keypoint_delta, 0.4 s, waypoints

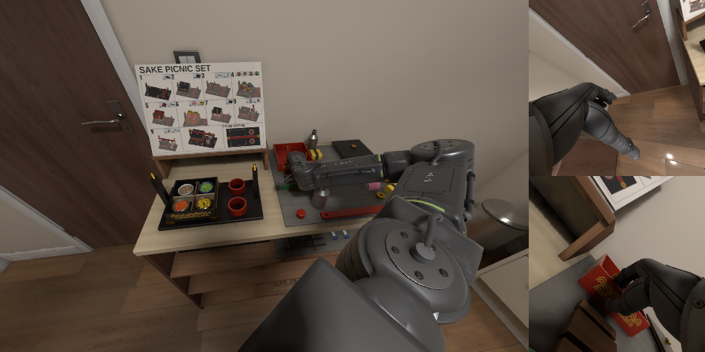R 114 466 571, 8 83 54, -19 -52 83, 16, tips 13 25 104, 20 53 105, 5 54 105, -8 34 56, -18 33 50. L -506 167 -35, 0 100 0, 67 0 -74, 81, tips 13 10 103, 18 -89 104, 3 -90 105, -11 -90 102, -24 -88 86. Base. Head -42 43. Camera 1330, 0 68 74, 100 0 0

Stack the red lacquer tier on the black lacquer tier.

R500500500497493511502507490t500507500i500494500m500492500r500500500l501499500 L500500500 B500500500 E501500
